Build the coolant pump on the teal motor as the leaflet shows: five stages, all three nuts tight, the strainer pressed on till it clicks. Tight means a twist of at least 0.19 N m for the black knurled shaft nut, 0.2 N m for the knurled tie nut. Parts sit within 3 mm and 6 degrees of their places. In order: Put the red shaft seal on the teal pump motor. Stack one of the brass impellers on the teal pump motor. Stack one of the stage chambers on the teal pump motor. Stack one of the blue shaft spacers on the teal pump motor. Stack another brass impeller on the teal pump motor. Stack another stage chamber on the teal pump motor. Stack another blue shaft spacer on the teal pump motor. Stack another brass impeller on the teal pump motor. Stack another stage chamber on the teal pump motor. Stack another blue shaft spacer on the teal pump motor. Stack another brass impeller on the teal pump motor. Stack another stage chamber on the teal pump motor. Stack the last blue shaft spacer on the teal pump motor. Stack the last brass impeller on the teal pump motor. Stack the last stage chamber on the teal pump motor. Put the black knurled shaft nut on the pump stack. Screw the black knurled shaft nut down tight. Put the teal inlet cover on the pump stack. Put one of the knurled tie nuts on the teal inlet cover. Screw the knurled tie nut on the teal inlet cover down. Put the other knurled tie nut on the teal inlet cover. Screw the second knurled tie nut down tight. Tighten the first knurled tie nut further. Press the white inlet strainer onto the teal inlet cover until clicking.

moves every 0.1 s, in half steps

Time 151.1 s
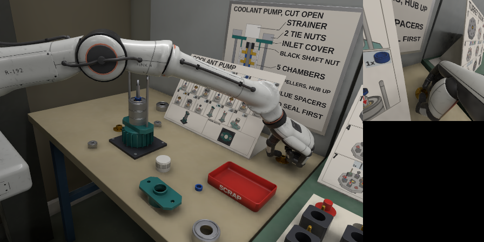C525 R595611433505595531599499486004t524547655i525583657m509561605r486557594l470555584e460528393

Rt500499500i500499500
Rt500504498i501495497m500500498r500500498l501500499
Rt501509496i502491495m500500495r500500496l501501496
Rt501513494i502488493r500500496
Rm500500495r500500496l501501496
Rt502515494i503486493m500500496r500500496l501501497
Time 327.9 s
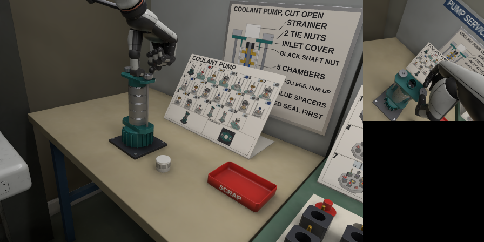C525 R480550439501600500552499585012t524542654i525589656m509562604r486557593l470555584e371460375

R501500498500446500500t500500501i499503501m500500501r500500501l500500501
R500500500500462500500m500500501
R500498500501486502500t500499501
hold
hold
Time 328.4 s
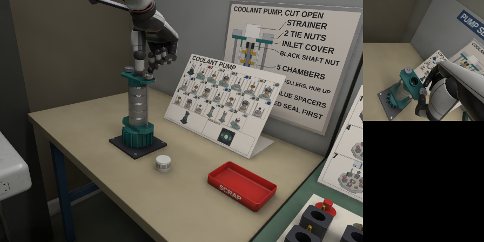C525 R480550439501600501532499595014t524542655i524592656m509562605r486557594l469555585e378460377

R500500500500500500500t500503500i500498500
Rt500506500i501495500
Rt500501500
Rt500500499i501495500
Ri500495500
Rt500502499i500498499
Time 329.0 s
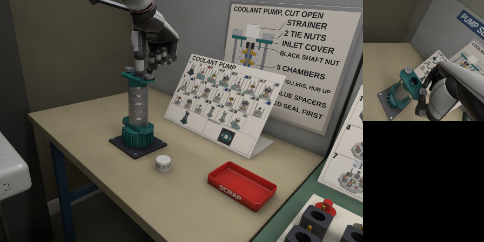C525 R480550439501600501532499595011t524542655i525586657m509562605r486557594l469555585e378460377

R499498498t501511496i501492496m500500497r500500497l501500497
Rt502518493i503486492m500500495r500500496l501501496
R499500498500502500500t502520492i503483491r500500496
R498500499500510500500t502521491i503481490m500500495r500500496l501501496
R500502500500522500500m500500496r500500496
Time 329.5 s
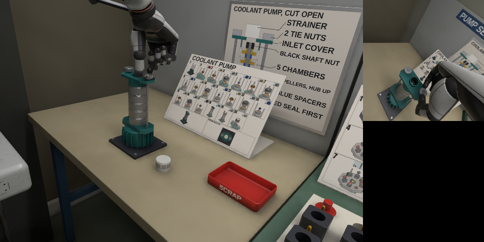C525 R480550439501600501535499594010t524543655i525587657m509562599r486557589l470557580e377460377

R501502498500538500500m500500496r500500496l501501497
R501504498500550500500t503519492i504483491m500500496r500501496l500501497
R499504498501552498500t503521491i504481490m500500496r499501496l500501497
R499504498501550498500m500500496r499501496l500501497
R499504498501546498500m500501496r499501497l500501497
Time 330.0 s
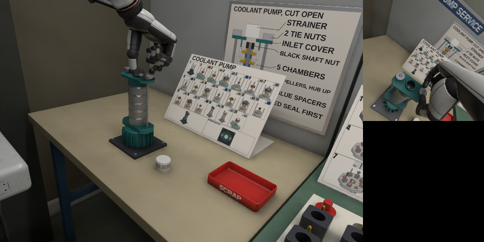C525 R480550439500600501570499571010t523543655i526587657m509562592r486558583l470558575e368460373

R499506498498542499500r500501497
R499506498498540499500
R499506498500540500500m500501499r500502499l500501499
R498506499500542500500
R498508499498544499500
